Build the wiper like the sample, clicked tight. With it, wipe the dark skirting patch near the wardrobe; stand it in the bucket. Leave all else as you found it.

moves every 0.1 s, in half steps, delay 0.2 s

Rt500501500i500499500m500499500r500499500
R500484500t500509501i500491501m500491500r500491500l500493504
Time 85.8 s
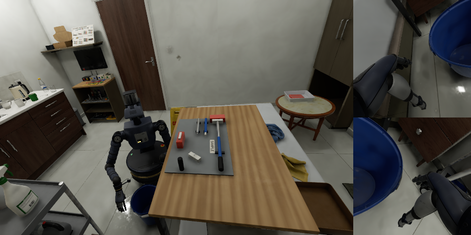C531 R334834458500600500526500403096t515488623i521606624m504606625r487607622l472604602e279803543 L430822499500600500474500597096t515512623i521394624m504394625r487393622l472396602e440815589

R501460502t500512501i500487501m500488500r500488500l500491505
R509448512497492497500t500515501i500487501m500488500r500488500l501491504
R517454530492480495500t500513500i500488500m500488500r500488500l501490504
R525470544487472494500t500512500i500489500m500488500r500488500l500492502
R528484547486470492500t500511500i500490500m500488500r500488500l500491501
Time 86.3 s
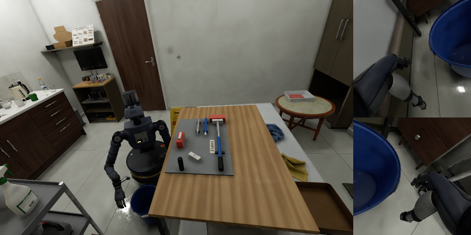C531 R336825461502600497532497405070t515505625i521588626m504591625r488591622l473593608e276802543 L430822499500600500474500597096t515512623i521394624m504394625r487393622l472396602e440815589

R528494547486468492500t500505500i500496500m500495500r500495500l500495500
R528498547486468492500t500503500i500496500m500495500r500495500l500495500
R528498547486470490500t500499500i500499500m500499500l500496500
R528500547486470490500t501517498i500490499m500495499
R527502545486470492500t500502500i500499500m500498500
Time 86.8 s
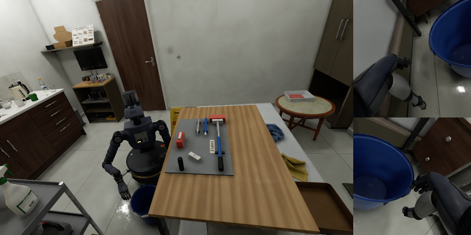C531 R344822474512598486557482420050t515514624i521579626m504579625r488579622l472581609e268801553 L430822499500600500474500597096t515512623i521394624m504394625r487393622l472396602e440815589

R529502545486468492500t501518496i500491498m500494499
R527500545486468492500t499493500i500504500m500501500
R528500547486470492500
R523502540488474492500t499489502
R517502530491480493500t500496501
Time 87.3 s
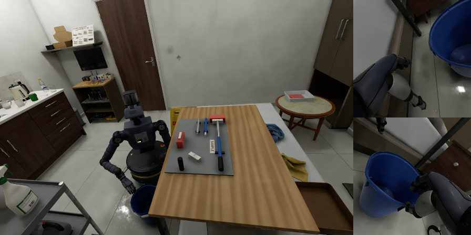C531 R352822486524595478575468442041t515520624i521576625m504577625r488578622l473580609e260796559 L430822499500600500474500597096t515512623i521394624m504394625r487393622l472396602e440815589

R511500517496488495500
R505500507499494498500
R501500502500498500500
hold
hold
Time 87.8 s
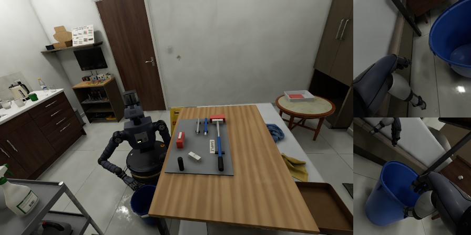C531 R355822490529593477580463452046t515516625i521577625m504578625r488578622l473580609e257794559 L430822499500600500474500597096t515512623i521394624m504394625r487393622l472396602e440815589

R501514497
R501538497
R504558499
R505568496
R506570493
R508570493t500501500i500499500r500499500l500499500
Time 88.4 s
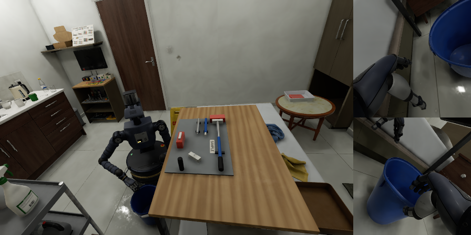C531 R355831490529593477580463452046t515516625i521578625m504578625r488578622l473580609e259796561 L430822499500600500474500597096t515512623i521394624m504394625r487393622l472396602e440815589

R509562495t500504499
R507546495t501512499i500495500m500498500l500499500
R505528496t500499500i500499500m500499500
Rt500496500
Ri500502500
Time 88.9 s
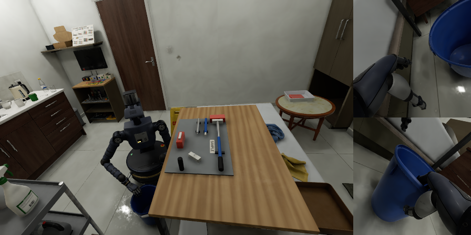C531 R357847488529593477580463452037t515523624i521574625m504577625r488577622l472579609e263799560 L430822499500600500474500597096t515512623i521394624m504394625r487393622l472396602e440815589

Rt500499500i500499500r500499500l500499500
Rt500504500i500495500m500496500r500495500l500494500
Rr500495500
Rt500504500i500495500m500496500r500495500l500495500
Rt500504500i500495500m500496500r500495500l500495500
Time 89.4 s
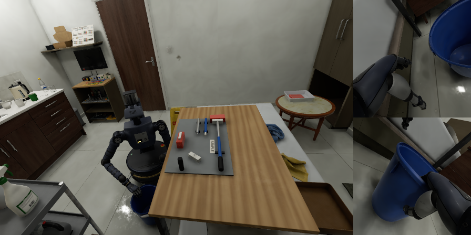C531 R357848488529593477579463452037t515521624i521572625m504573625r488573622l472574609e263799560 L430822499500600500474500597096t515512623i521394624m504394625r487393622l472396602e440815589

Ri500495500m500496500r500495500l500495500
Rt500503500i500495500m500496500r500495500l500495500
Rt500503500i500495500m500496500r500495500l500495500
Rt500504500i500495500m500496500r500495500l500495500
Rt500504500i500495500m500496500r500494500l500495500
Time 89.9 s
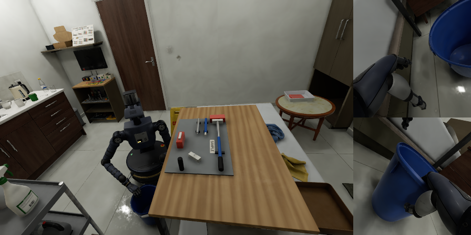C531 R357848488529593477579463452026t515525624i521564625m504567625r488565622l472567609e263799560 L430822499500600500474500597096t515512623i521394624m504394625r487393622l472396602e440815589

Rt500504500i500495500m500496500r500495500l500495500
Rt500504500i500495500m500496500r500494500l500495500
Rt500504500i500495500m500496500r500494500l501495500
Rt500504500i500495500m500496500r500494500l501495500
Rt500504500i500494500m500496500r500495500l500495500
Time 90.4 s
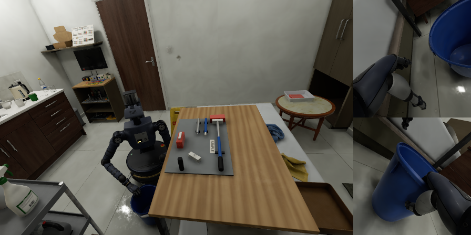C531 R357848488529593477579463452012t515531624i521556626m504561625r488556622l472559609e263799560 L430822499500600500474500597096t515512623i521394624m504394625r487393622l472396602e440815589

Rt500504500m500496500l500499500
Rt500505500i500498499m500496500l500501500
Rt499500500m500496500
Rm500496500
Rt500504499i500498499m500501500r500497500
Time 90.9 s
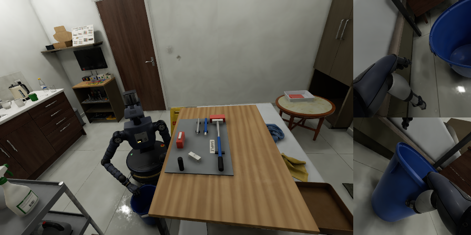C531 R357848488529593477580463452004t515534625i521553626m504555625r488551622l472557609e263799560 L430822499500600500474500597096t515512623i521394624m504394625r487393622l472396602e440815589

Rt503526490i499488495m500496497l500499500
Rt506543477i498478489m501491494l500498499
Rt508549466i497471483m501488493r502491495l501497499
Rt507547468r502490495l501497499
R500498500500500500500t507545469i497470482
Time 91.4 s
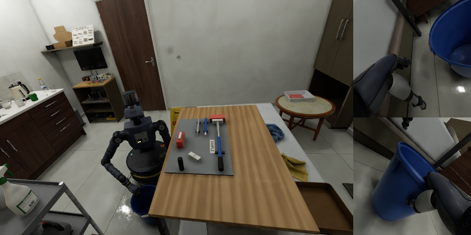C531 R357848488529593477580463452000t516539623i521553625m505552623r488550622l472556609e263799560 L430822499500600500474500597096t515512623i521394624m504394625r487393622l472396602e440815589

hold
hold
R499498498
R499486496499500498500
R501468491499500496500
R510450475495502493500
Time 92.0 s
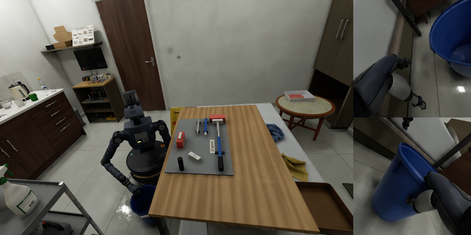C531 R357848488529593477580463452000t517539623i521552625m506551623r488549622l473555609e263799559 L430822499500600500474500597096t515512623i521394624m504394625r487393622l472396602e440815589

R521440454493502492500e520508478
R529450434493504494500e535514462
R533472422494504496500e546514447
R536488418497504497500
R538492418497504497500
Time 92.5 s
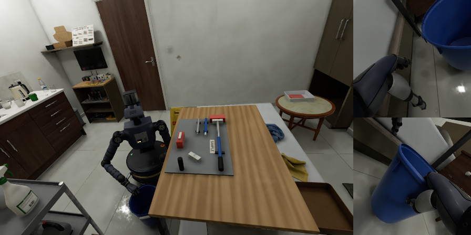C531 R362836476531591474578460452000t517538623i521552625m506550623r488548622l473554609e269801550 L430822499500600500474500597096t515512623i521394624m504394625r487393622l472396602e440815589

R539496415497504497500
R539498415497504497500
R537500416495506498500
R537500416495506498500t505546469i497471483m499491495l501499500
R538506418497506497500
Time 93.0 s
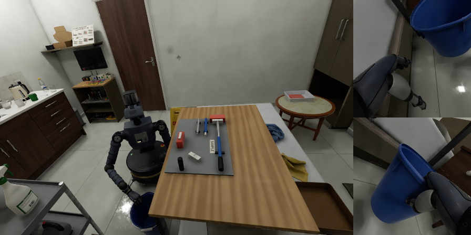C531 R372836454531591474576460449000t517538623i521552625m506550623r488548622l473554609e286801534 L430822499500600500474500597096t515512623i521394624m504394625r487393622l472396602e440815589

R537514420497506497500
R530540436498504501500
R521558454499504503500
R511552477
R503530490
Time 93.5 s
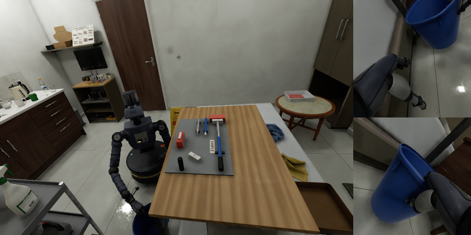C531 R381843434529592474574461445000t517538623i521552625m507550623r488548622l474554609e304797521 L430822499500600500474500597096t515512623i521394624m504394625r487393622l472396602e440815589

R497514499
hold
R499504503500500500500
hold
hold
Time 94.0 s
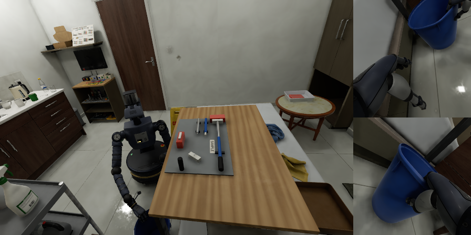C531 R382848432528592472574461445000t517539623i521552625m507551623r488548622l474554609e307796520 L430822499500600500474500597096t515512623i521394624m504394625r487393622l472396602e440815589

R500498500499500498500t504545470m498490494r502492495l500498499
hold
Rm500491495
Rm502494497r500493496l500499500
hold
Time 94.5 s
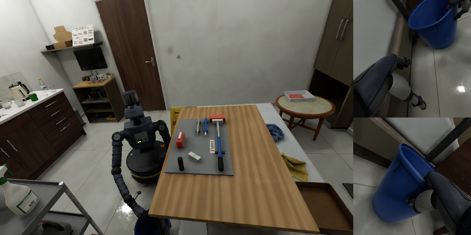C531 R382848432528592472574461445000t516539623i521552625m502550623r489548621l473554608e307796520 L430822499500600500474500597096t515512623i521394624m504394625r487393622l472396602e440815589

Rm501492495
Rr502491495
hold
Rt504543473i497472484m499491495
R500500500500500500500t501523490i499486494m499495498r501496498l500499500
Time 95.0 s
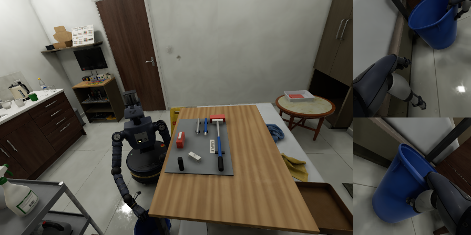C531 R382848432528592473574461445000t516539623i521552625m506551623r487548621l473554609e307796520 L430822499500600500474500597096t515512623i521394624m504394625r487393622l472396602e440815589

Rt500499500i500501500m501500500r500501500l500501500
Rt500499500i499502500m501502500r500502500l500502500
Rt500498500i499503500m501503500r500503500l499503500
Rt500497500i500503500m501504500r500504500l500504500
Rt499492500i500510500m500510501r500513500l499510500
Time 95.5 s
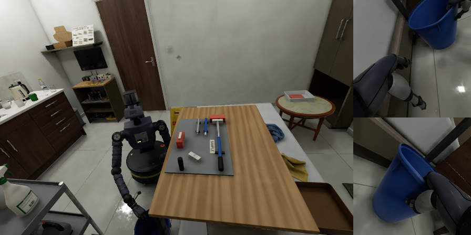C531 R382848431527592473574462445002t517536624i521554626m505552623r487549621l473555609e307796520 L430822499500600500474500597096t515512623i521394624m504394625r487393622l472396602e440815589

Rt499484500i500521499m499518501r499523500l500514501
Rt499485500i500519499m499518501r501518500l498517501
Ri500511500m499512501r501513500l500513500
Rm499506501
Rt500498501
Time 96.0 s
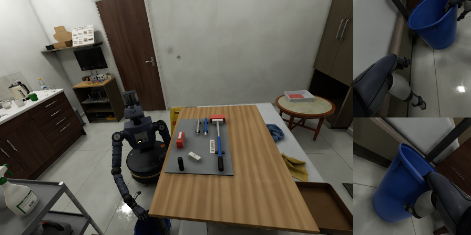C531 R382849432528592473574461445039t515520624i521576625m505572625r487572621l472574610e307796520 L430822499500600500474500597096t515512623i521394624m504394625r487393622l472396602e440815589

Ri500499500
R499488503
R496468506500502500500
R492440507
R493412509
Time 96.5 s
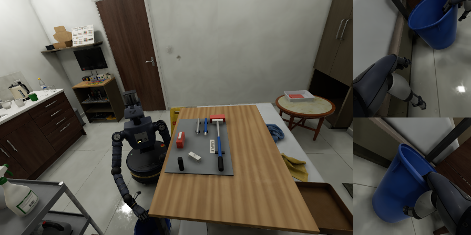C531 R382847432528592472574461445044t515517625i521576625m504576625r487576622l473579609e305796521 L430822499500600500474500597096t515512623i521394624m504394625r487393622l472396602e440815589

R490398512503500501500
R485398518
R475416535506498504500
R459442562510498509500
R448462579513498512500 L499494503500504500500
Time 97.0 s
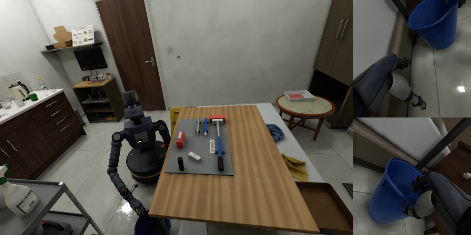C531 R379823436527593473574463444044t515517625i521576625m504576625r487576622l473579609e294793520 L430822499500600500474500597096t515512623i521394624m504394625r487393622l472396602e440815589

R444472585514496514500 L498486505500508500500e522494496
R444476585514496514500 L496478508500512500500e540488492
R442478585514498514500 L495470508500516500500e539486490
R442478585516498513500 L495466510500520500500
R443476587516496513500 L495466510500520500500
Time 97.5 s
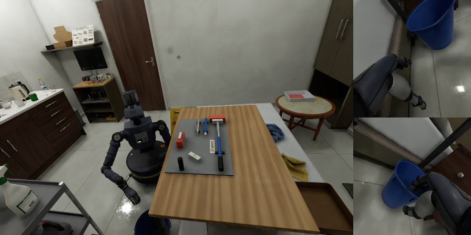C531 R364814457516597484579478442044t515517625i521576625m504576625r487576622l473579609e275790527 L429819500500600500481500598096t515512623i521394624m504394625r487393622l472396602e447813588

R445476587516496513500 L495466510500520500500
R444478585514498514500 L495466510500518500500
R451480574513498512500 L497470510500516500500
R462486559512498510500 L496476508500514500500
R477492536 L498488505
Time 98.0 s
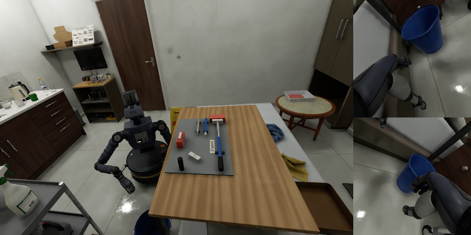C531 R349807480504600495581494442044t515517625i521576625m504576625r487576622l473579609e259782535 L428810503500600500499500600096t515512623i521394624m504394625r487393622l472396602e451811585

R490498514503498503500
hold
hold
hold
L500498500500502500500
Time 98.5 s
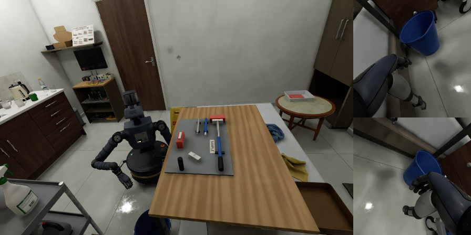C531 R344806487500600500582500443044t515517625i521576625m504576625r487576622l473579609e256779536 L428807504500600500503500600096t515512623i521394624m504394625r487393622l472396602e452811584

Li501500500r500511501l500502501
L500500500500500500500i502500500m501500500r500542494l502524507
Li502500500m502500500r502563467l506554496
Lr503549448l507560468
Ll504536455
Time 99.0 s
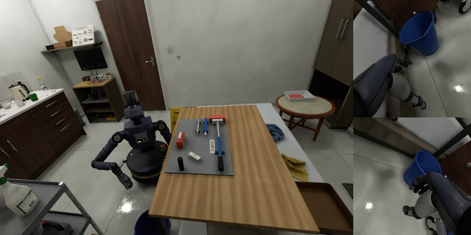C531 R344806487500600500582500443044t515517625i521576625m504576625r487576622l473579609e256779536 L428807504500600500504500600096t515512623i523395624m505394625r488440612l475426609e452811584

Ll501509466
Ll500500487
Lr500499495l501499494
Rt500499500i500502501m500499499
Rt500492501i499510502m500487493r500493498l500498500 Ll500500498
